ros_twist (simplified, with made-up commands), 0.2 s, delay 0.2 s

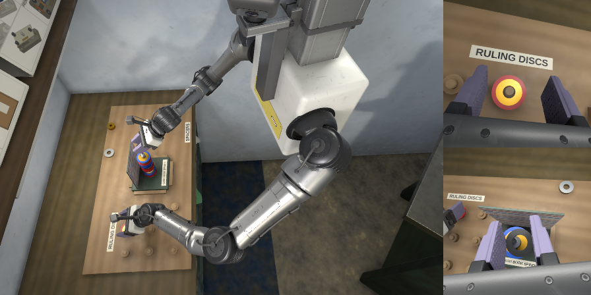R 522 -138 1096, 76 0 -64, 1 -100 0, 33. L 653 84 931, 74 -19 -64, -25 -97 0, 69. Base. Camera 391 515 2068, -15 -49 -86, -95 30 -1

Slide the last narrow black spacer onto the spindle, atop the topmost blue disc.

right_twist: {linear: {x: 0.001, y: 0.005, z: -0.001}, angular: {x: 0.00, y: 0.00, z: 0.00}}
right_gripper: {position: 0.027}
left_twist: {linear: {x: 0.003, y: 0.002, z: -0.004}, angular: {x: 0.00, y: 0.00, z: 0.00}}
left_gripper: {position: 0.069}
cmd_vel: {linear: {x: 0.000, y: 0.000}, angular: {z: 0.00}}
